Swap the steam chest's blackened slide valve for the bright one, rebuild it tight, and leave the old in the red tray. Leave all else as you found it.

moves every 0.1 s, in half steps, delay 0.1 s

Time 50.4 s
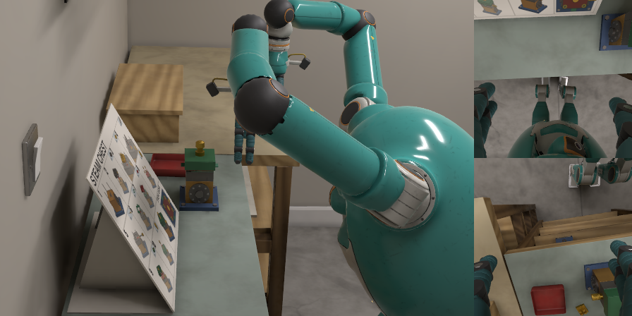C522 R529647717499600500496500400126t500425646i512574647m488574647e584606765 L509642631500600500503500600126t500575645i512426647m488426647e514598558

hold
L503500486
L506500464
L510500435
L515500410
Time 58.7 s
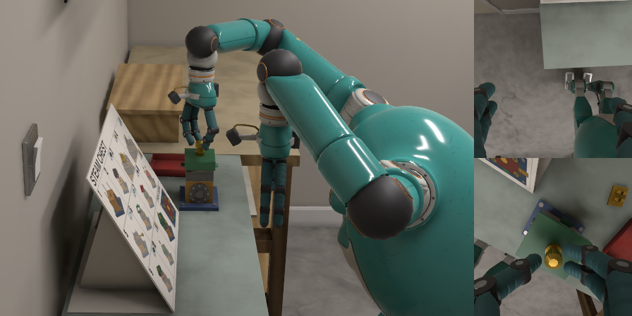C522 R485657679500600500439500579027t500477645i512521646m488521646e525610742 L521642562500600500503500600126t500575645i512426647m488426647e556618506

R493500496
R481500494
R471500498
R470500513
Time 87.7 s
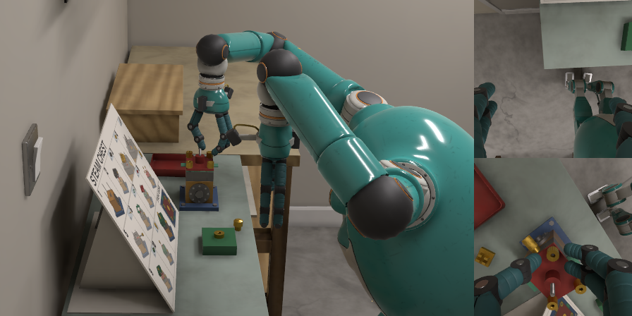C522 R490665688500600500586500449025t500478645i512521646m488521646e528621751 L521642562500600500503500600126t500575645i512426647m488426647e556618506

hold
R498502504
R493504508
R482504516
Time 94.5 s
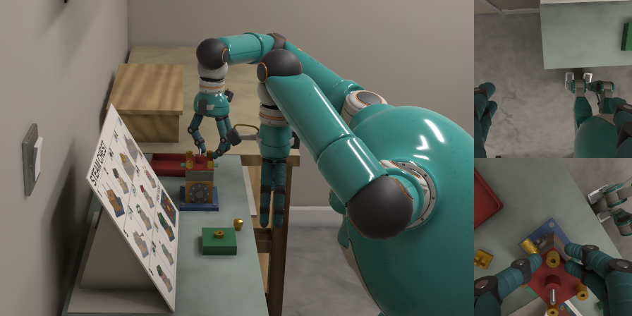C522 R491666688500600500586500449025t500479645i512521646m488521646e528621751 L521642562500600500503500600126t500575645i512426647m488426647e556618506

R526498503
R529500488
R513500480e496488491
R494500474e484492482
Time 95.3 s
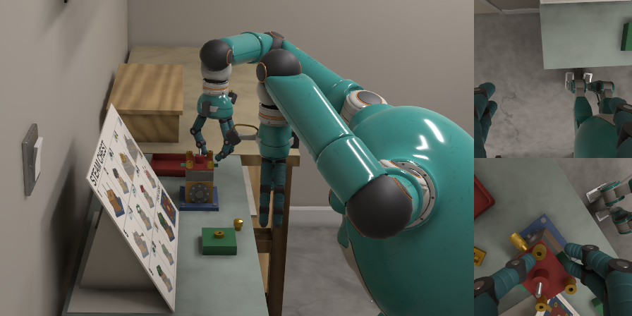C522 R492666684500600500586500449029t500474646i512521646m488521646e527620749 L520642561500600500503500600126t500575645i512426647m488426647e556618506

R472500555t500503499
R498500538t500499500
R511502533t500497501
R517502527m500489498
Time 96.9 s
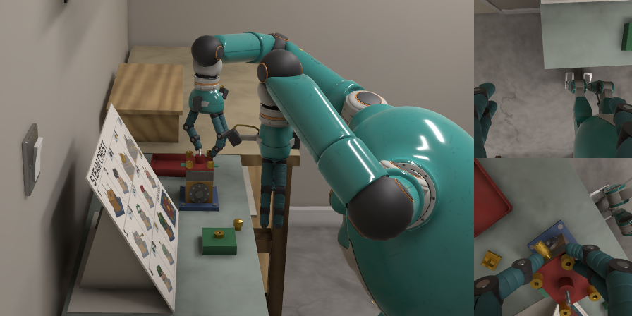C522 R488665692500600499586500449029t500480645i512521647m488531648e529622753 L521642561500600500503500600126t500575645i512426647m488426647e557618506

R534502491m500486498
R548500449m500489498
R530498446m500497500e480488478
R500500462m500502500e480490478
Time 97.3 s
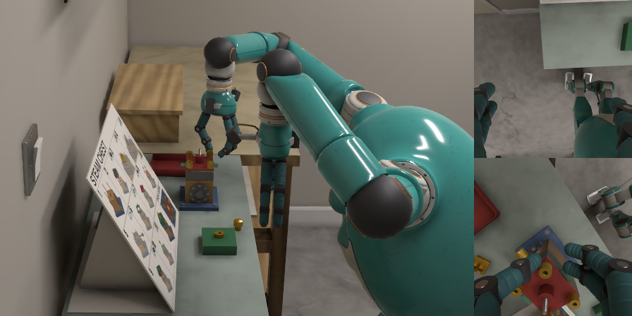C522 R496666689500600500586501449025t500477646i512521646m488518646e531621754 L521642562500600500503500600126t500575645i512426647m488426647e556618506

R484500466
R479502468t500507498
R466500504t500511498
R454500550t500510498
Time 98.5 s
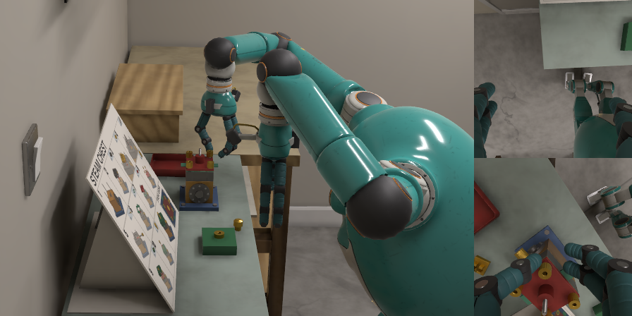C522 R496666689500600501586500449025t500477645i512521646m488518646e531621754 L521642562500600500503500600126t500575645i512426647m488426647e556618506

R484498466t500502500m500503501
R480500466t500506499
R466502504t500510498
R453500549t500511498
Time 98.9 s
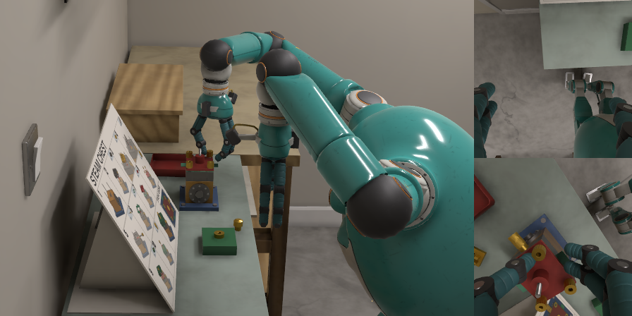C522 R492666684500600500586500449030t500474646i512521646m488520647e527620749 L520642561500600500503500600126t500575645i512426647m488426647e556618506

R471500557t500503499
R498502538t500499500
R512502532
R516502525m500489498
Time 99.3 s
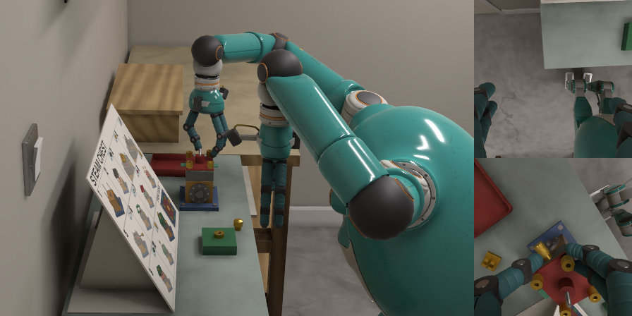C522 R488666693500600499586500449030t500479645i512521647m488531648e529622753 L521642561500600500503500600126t500575645i512426647m488426647e557618506

R533502489m500487497
R548500449m500490497
R530500446m500498499
R502500462m500502500e480490478
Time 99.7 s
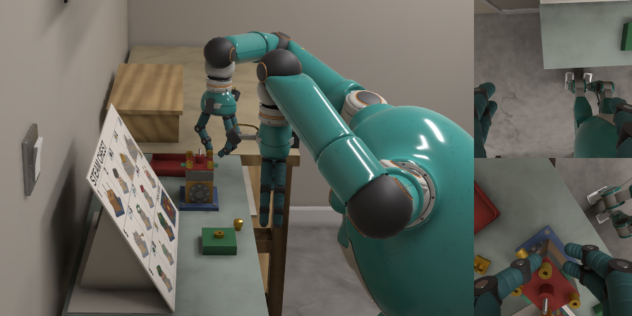C522 R496666689500600500586501449025t500478645i512521646m488518645e531621754 L521642562500600500503500600126t500575645i512426647m488426647e556618506

R486502467t500502500m500503501
R481502464t500506499
R474502486t500510498
R469502515t500510498
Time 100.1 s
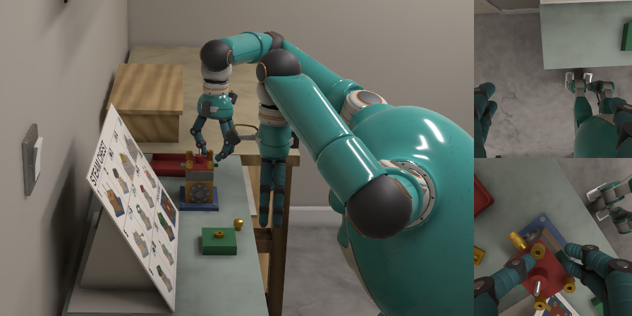C522 R492666683500600500586500449029t500474646i512521646m488520646e526620749 L520642561500600500503500600126t500575645i512426647m488426647e556618506

R482502529t500503499
R500500530t500499500
R505498516
hold
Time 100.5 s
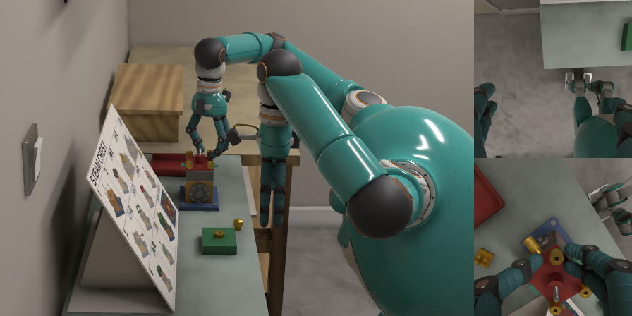C522 R490666689500600500586500449024t500479645i512521646m488520646e527621751 L521642562500600500503500600126t500575645i512426647m488426647e557618506

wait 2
Rt500503500i500496500m500497500
R502500501i500495500m500496500
Rt500504500
R500500500t500504500i500495500m500496500
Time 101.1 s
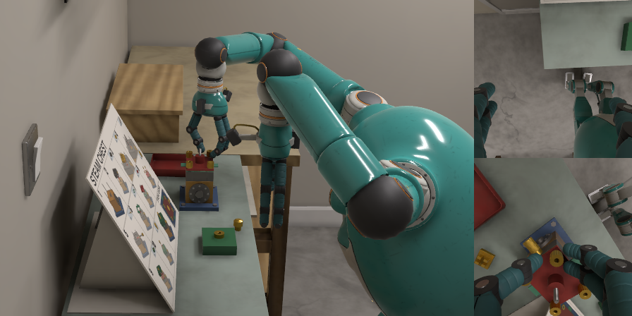C522 R490666689500600500586500449021t500480645i512518646m488519646e528621751 L521642562500600500503500600126t500575645i512426647m488426647e556618506

Ri500495500m500496500
Rt500504500i500495500m500496500
Ri500495500m500496500
Rt500504500i500495500m500496500
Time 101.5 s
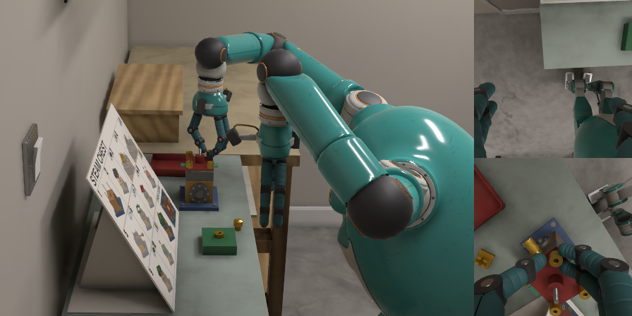C522 R490666689500600500586500449012t500484645i512513647m488514646e528621751 L521642562500600500503500600126t500575645i512426647m488426647e556618506

Rt500504501i500499500m500501500
Ri500501500m500501500
Rt500501499i500497499m500497499
Rt500503497i500493497m500493498
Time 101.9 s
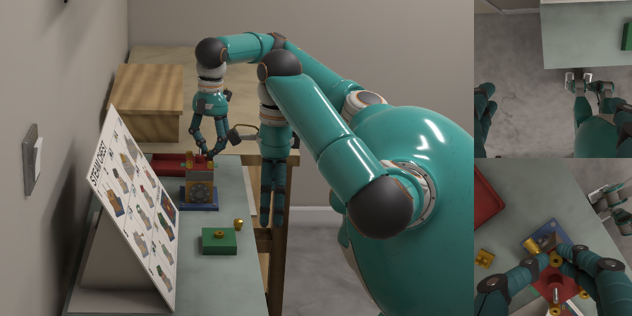C522 R490666689500600500586500449008t500488646i512512647m488514647e528621751 L521642562500600500503500600126t500575645i512426647m488426647e556618506

Rt500503497
Rt500505498i500494498
hold
Ri500496499
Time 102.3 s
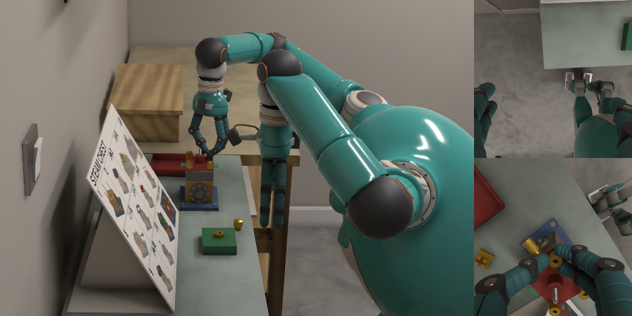C522 R490666689500600500586500449006t500487645i512509646m488512646e528621751 L521642562500600500503500600126t500575645i512426647m488426647e556618506

R500498500500492500500
R498496499500454500500t500505498m500494498
R497498496500414500500i500495498e497506501
R499500497498396499500t500506497
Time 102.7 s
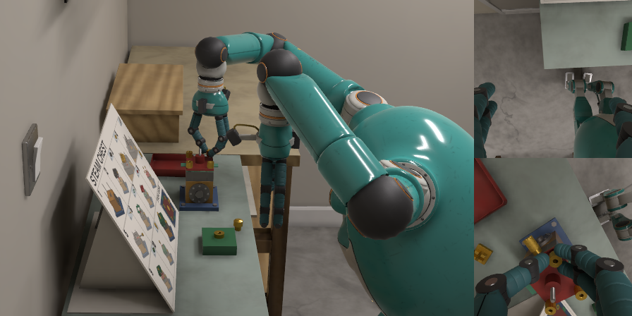C522 R490665689500600500593500463006t500488645i512509646m488512646e528621751 L521642562500600500503500600126t500575645i512426647m488426647e556618506

R500498496498400499500t500507497i500494498m500494498
R499496497500438500500
Rm500493498
hold
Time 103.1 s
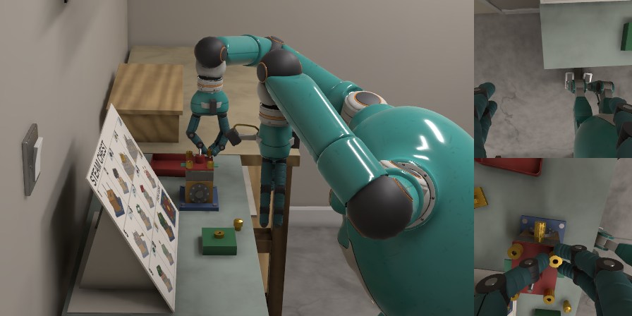C522 R490665688500600500596500527005t500488645i512509646m488512646e526623751 L521642562500600500503500600126t500575645i512426647m488426647e556618506

R500498500500500500500
hold
hold
R500494500
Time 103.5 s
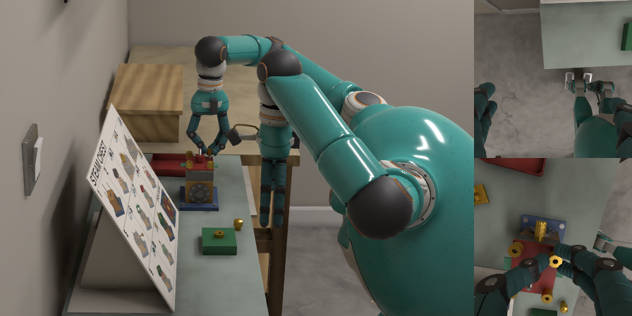C522 R490665688500600500596500528005t500488645i512509646m488512647e526623751 L521642562500600500503500600126t500575645i512426647m488426647e556618506

R500488500
R497480501
R495476504
R487490520500502500500e509492505
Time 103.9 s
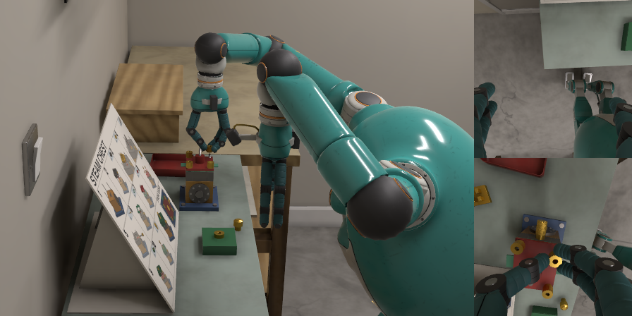C522 R490662688500600500596500528005t500488645i512509646m488511647e526623750 L521642562500600500503500600126t500575645i512426647m488426647e556618506

R475508539500504500500
R459526555499506497500
R448540563499508497500
R445550552501510498500
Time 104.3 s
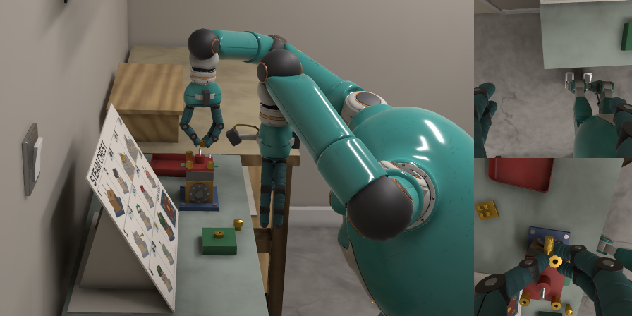C522 R484663696501600500597499526005t500488645i512509646m488511647e528623753 L521642562500600500503500600126t500575645i512426647m488426647e556618506

R446558532500510500500
R448570513500508500500
R451580503500508500500e476528485
R464576494500506500500
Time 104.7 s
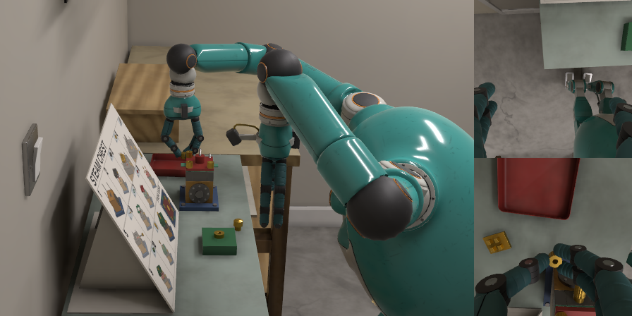C522 R472676703502600499598498519005t500488645i512509646m488511647e526630753 L521642562500600500503500600126t500575645i512426647m488426647e556618506

R477562492500504500500
R489540494
R498522499
R500512500
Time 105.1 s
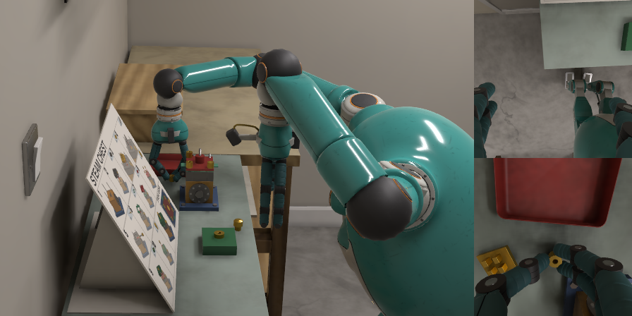C522 R466689702503600499599497515005t500488645i512509646m488511647e522635750 L521642562500600500503500600126t500575645i512426647m488426647e556618506

R500510500
hold
hold
Rt500506498i500497499m500495498
Rt500502499i500499499m500498499
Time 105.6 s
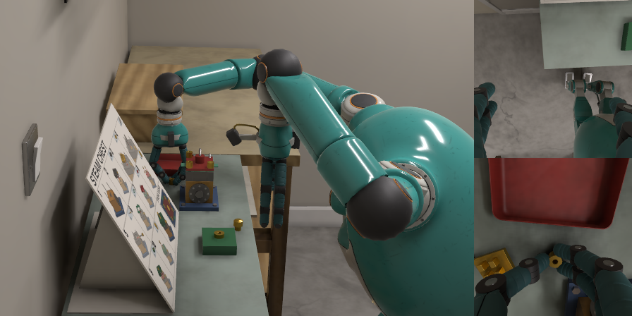C522 R466691702503600499599498515006t500487645i512509646m488512647e522636750 L521642562500600500503500600126t500575645i512426647m488426647e556618506

Rt500499500i500501500m500501500
Rt500498500i500502500m500502500
Rt500497500i500503500m500503500
Rt500496500i500505500m500504500
Rt500492500i500510500m500507500
Rt500491501m500505500
Rt500491501i500505500m500503500
